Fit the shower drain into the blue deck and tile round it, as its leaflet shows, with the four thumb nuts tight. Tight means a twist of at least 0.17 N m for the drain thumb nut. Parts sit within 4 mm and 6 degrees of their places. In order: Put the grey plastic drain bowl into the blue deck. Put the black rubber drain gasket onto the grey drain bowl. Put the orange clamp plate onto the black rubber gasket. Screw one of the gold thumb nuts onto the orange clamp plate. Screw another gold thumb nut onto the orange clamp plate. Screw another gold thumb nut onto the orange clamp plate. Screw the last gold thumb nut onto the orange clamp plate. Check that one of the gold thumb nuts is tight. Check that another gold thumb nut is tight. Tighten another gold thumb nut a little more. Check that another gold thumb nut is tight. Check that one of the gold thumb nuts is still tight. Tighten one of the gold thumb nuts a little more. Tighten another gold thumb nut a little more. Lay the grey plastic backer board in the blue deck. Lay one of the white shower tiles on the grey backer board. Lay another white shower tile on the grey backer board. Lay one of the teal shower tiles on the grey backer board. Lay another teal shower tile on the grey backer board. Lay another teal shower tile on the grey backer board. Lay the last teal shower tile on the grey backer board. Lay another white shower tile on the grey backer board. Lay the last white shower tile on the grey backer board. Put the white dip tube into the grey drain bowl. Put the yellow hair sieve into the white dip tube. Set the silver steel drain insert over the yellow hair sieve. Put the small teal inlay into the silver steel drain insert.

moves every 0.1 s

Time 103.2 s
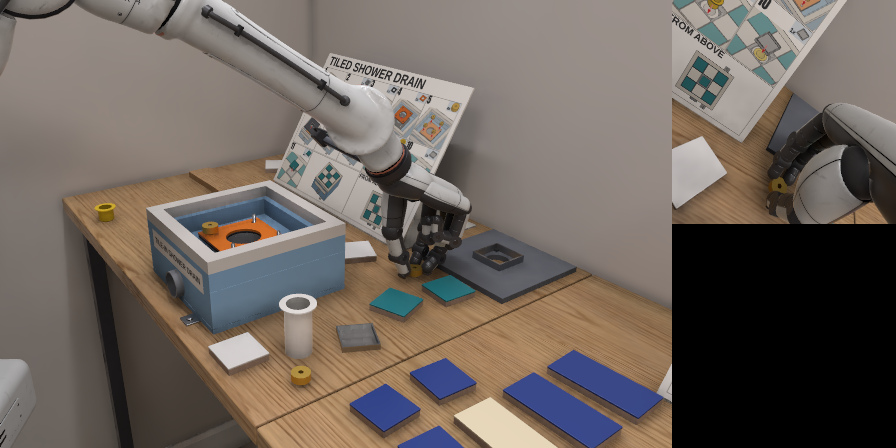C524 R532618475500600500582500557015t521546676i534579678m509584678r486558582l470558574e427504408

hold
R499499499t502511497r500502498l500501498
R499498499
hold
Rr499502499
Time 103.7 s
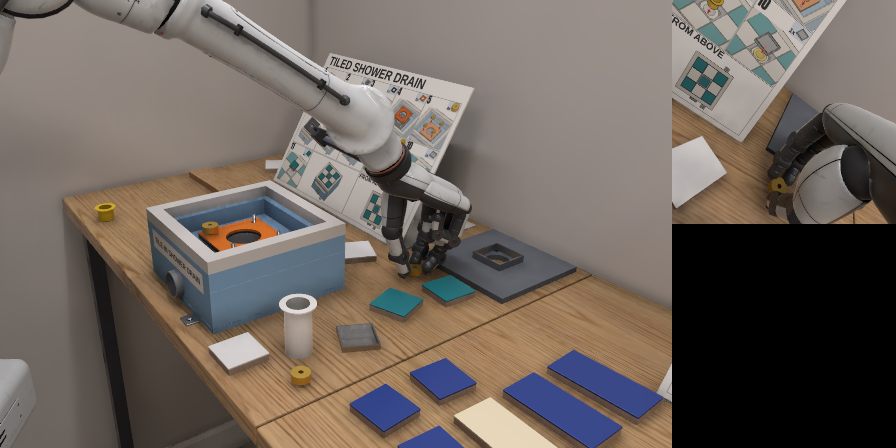C524 R532618474500600500582500557015t521546676i534579678m509584678r486560580l469559572e427504408

hold
hold
R499490499500499500500
R499479499500497500500
R499468499500490500500
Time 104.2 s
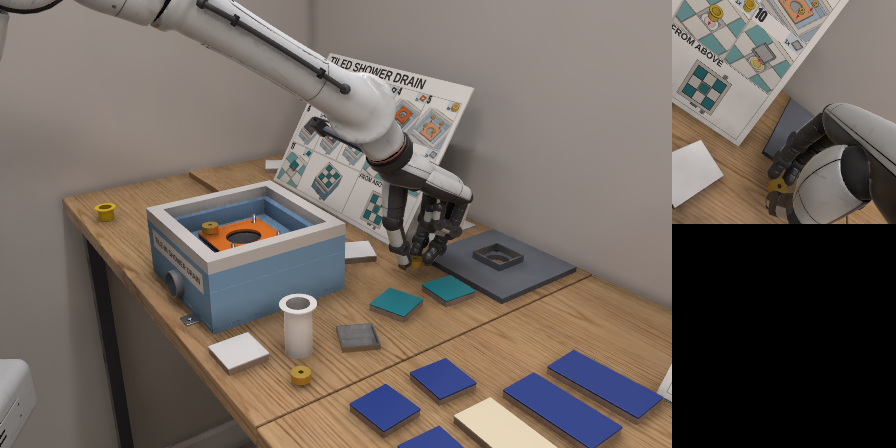C524 R532612474500600500580500560015t521546676i534579678m509584678r485561579l469559572e426503407

R497462499500483500500
R494461499500479500500
R489463498500474500500
R485469497500472501500
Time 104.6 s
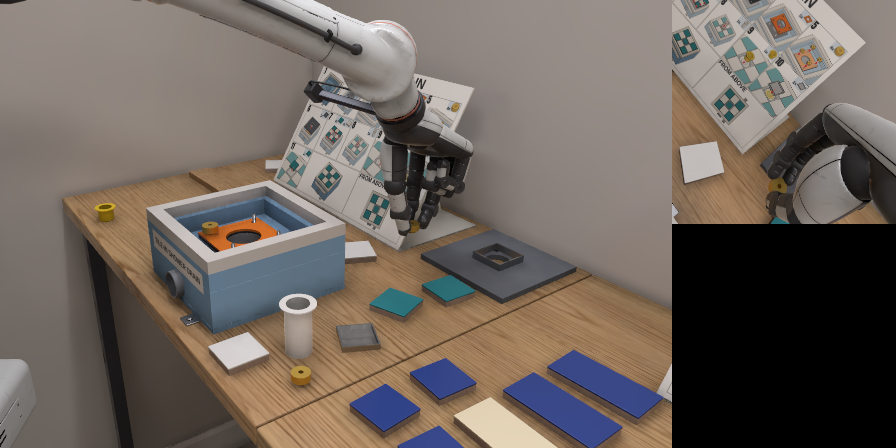C524 R529596474501600499555500584015t521546676i534579678m509584678r485561579l469559572e424500403

R480475497501471501500
R476481497501471502500
R473485496500471502500
R470489496500471502500
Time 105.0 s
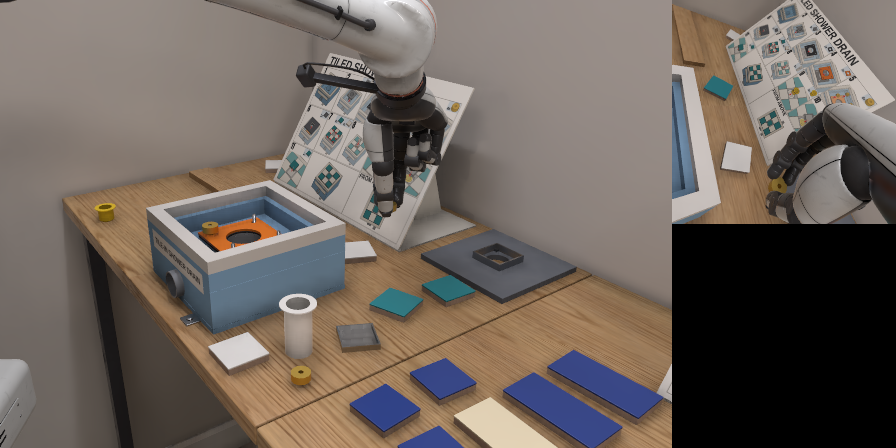C524 R519589472501600500514500599015t521546676i534579678m509584678r485561579l469559572e425500401

R467492496500471502500
R465493495500471502500
R465494495499471502500
R464494495499471503500
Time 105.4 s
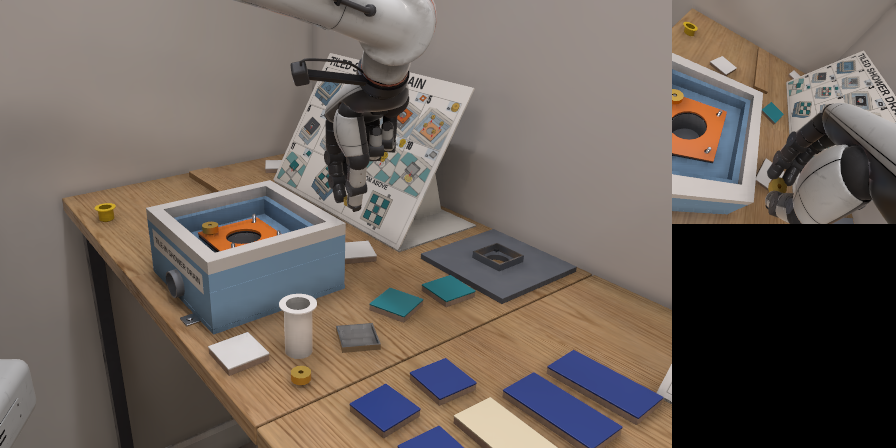C524 R504586470502600501471500596015t521546676i534579678m509584678r485561579l469559572e424499400

R461494495499471503500
R460495495499471502500
R460498496498471502500
R462505496498471503500
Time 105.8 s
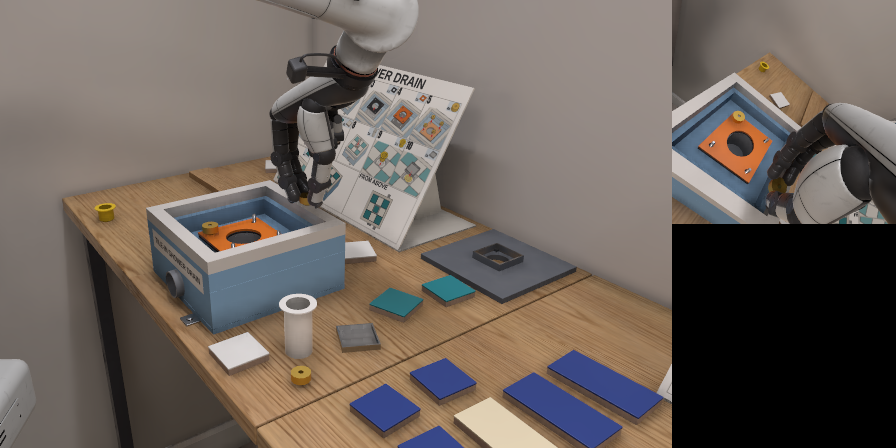C524 R490584468502600501438501578015t521546676i534579678m509584678r485561579l469559572e421498402

R468513496498471503500
R477518497498475502500
R487520499498483502500
R495516499499491502500
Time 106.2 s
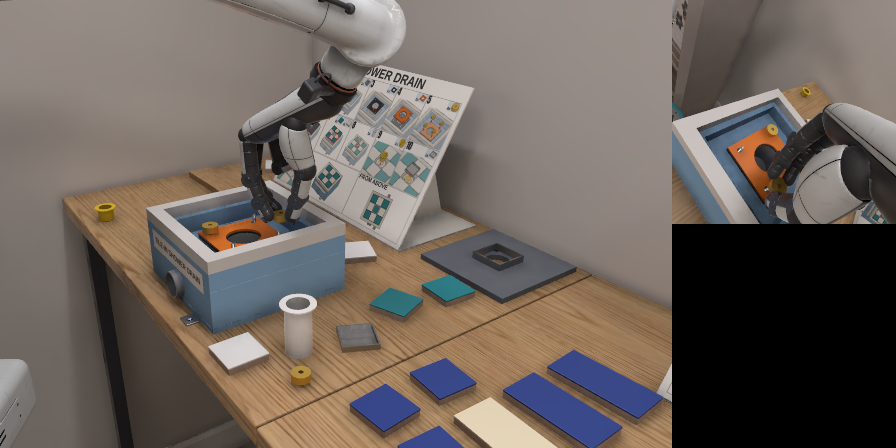C524 R480592466501600500414501550015t521546676i534579678m509584678r485561579l469559572e422500406

R498508499499496502500
hold
Rt503511497
hold
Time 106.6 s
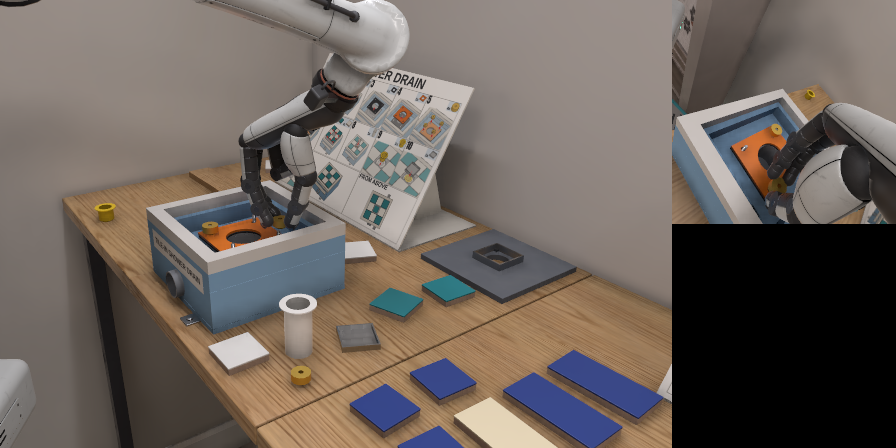C524 R480593466499600499413500549015t522546676i534579678m509583678r485561579l469559572e424501407

R498500500
R498502501
R498503502500500501500
R497503502
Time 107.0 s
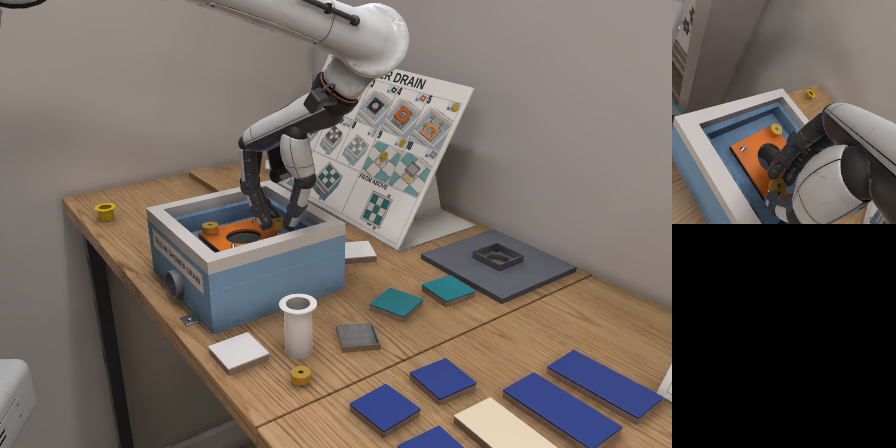C524 R479594467499600499413499549015t522546676i535579678m509583678r485561579l469559572e424502407

R497502501
R498502501
R499501501
R499501501
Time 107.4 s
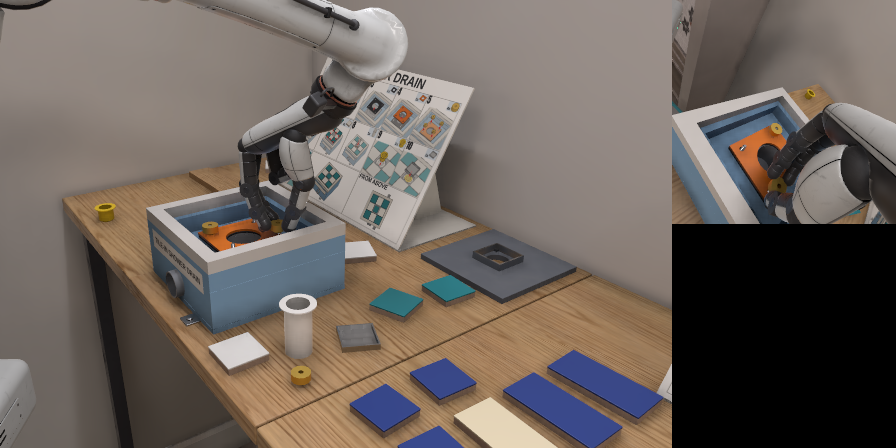C524 R479595468498600499413499549015t522546676i535579678m509583678r485561579l469559572e425502408

R498501500
R499502499
R499502499
R499503499
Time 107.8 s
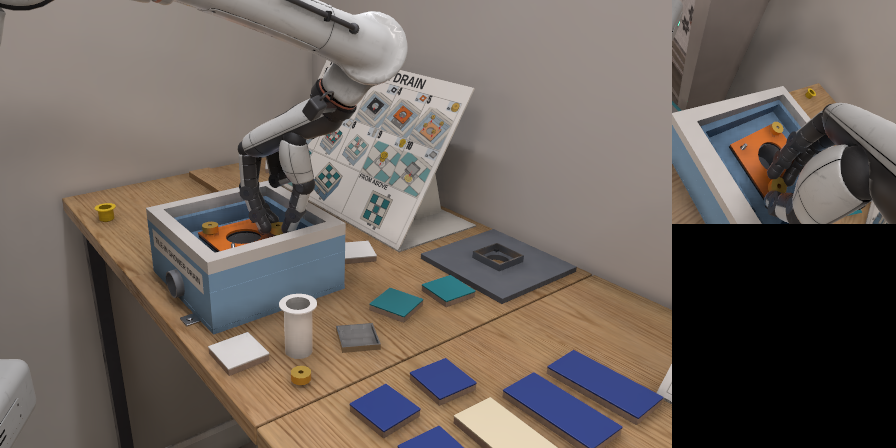C524 R479597468498600499413499549015t522546676i534579678m509583678r485561579l469559572e425502408

R499503499
R499503499
R499502499
hold
hold
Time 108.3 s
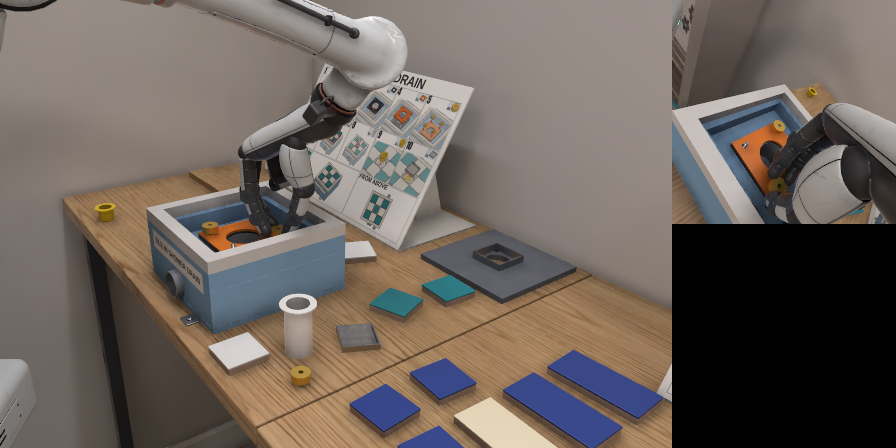C524 R479598468498600499413499549015t522546676i534579678m509583678r485561579l469559572e425502408

R499500500500521500500
R499501500500543500500
R499500500501553499500
R499500500501552499500
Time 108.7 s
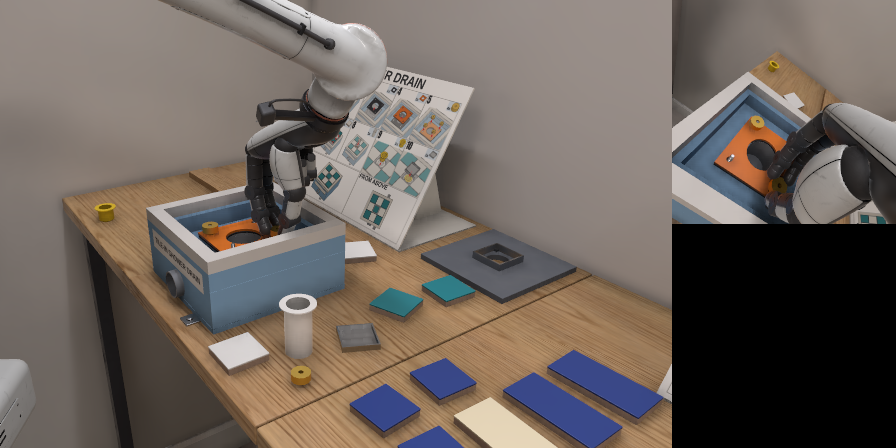C524 R479598468497600498447500585014t522546676i535579678m509583678r485561579l469559572e416495401

R499500499501550498500
R499500499501547498500
R499500499501542498500
R499500499501534498500
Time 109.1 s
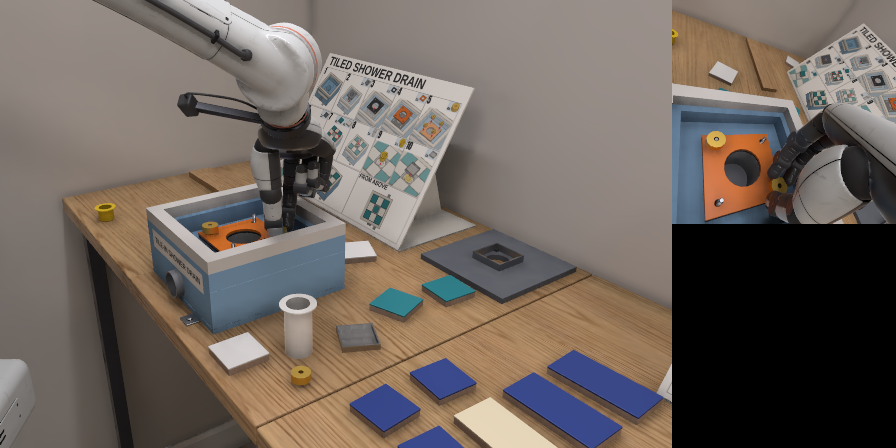C524 R479598468496600500514501599014t522546676i535579678m509583678r485561579l469559572e399488392

R499500499500527498500
R499500500500524498500
R499500500500524498500
R500501499500523499500
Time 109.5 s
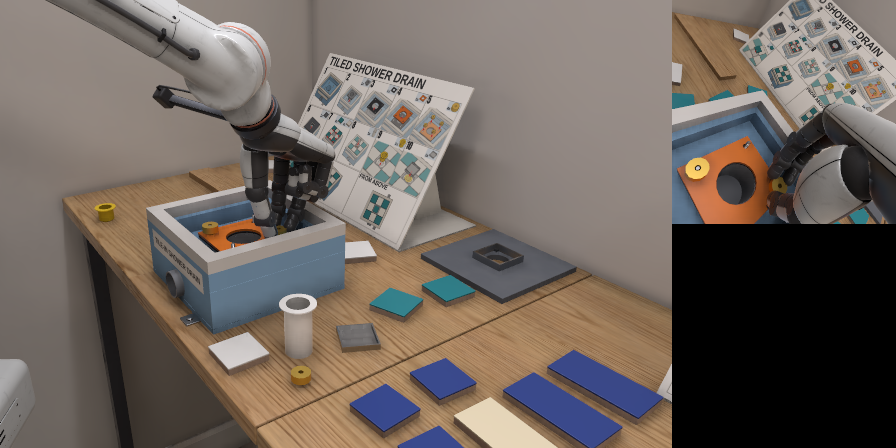C524 R479598468498600501550500586014t521546676i535579678m510583678r485561579l469559572e389486388

R500501499499519500500
R501501500499517501500
R501501500499517501500
R501501500499516501500
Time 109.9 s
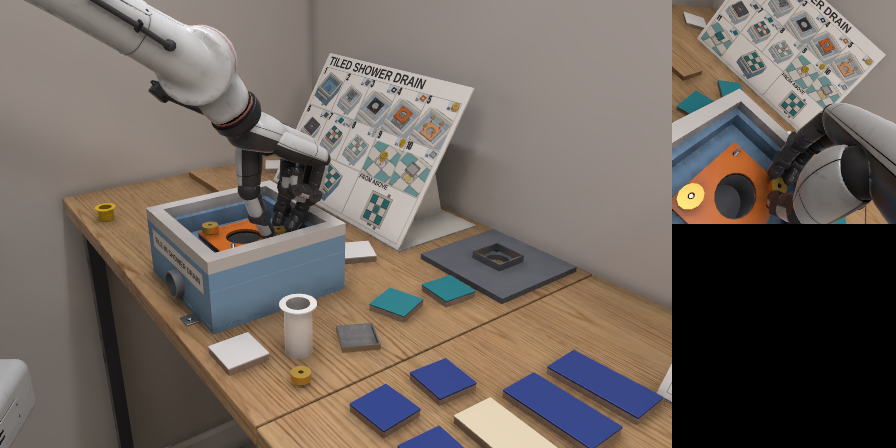C524 R479598468500600502571499571014t521547676i535579678m510583678r485561579l469559572e385485386

R501501500499516501500
R500501500499516502500
R500501500499516502500
R500501500499516501500
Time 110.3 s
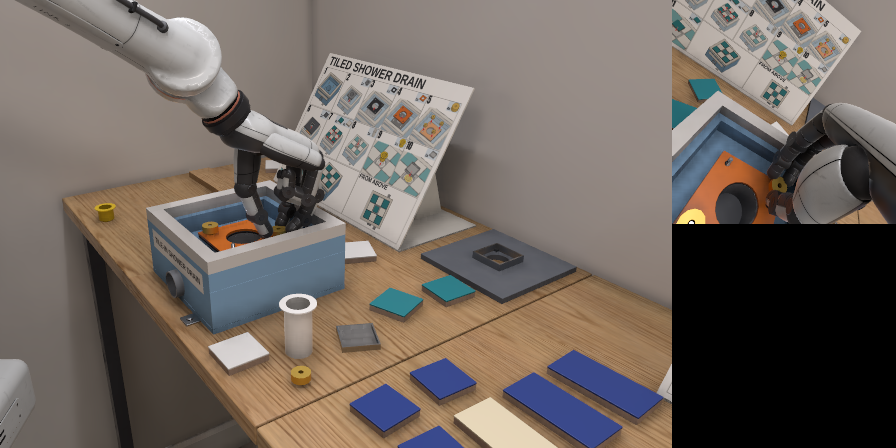C524 R479598468499600502585500552014t522546676i535579678m509583678r485561579l469559572e384485386

R500501500499517501500i498495498m499494497
R500500500499518500500
R500500500499519500500
R500500499499519500500
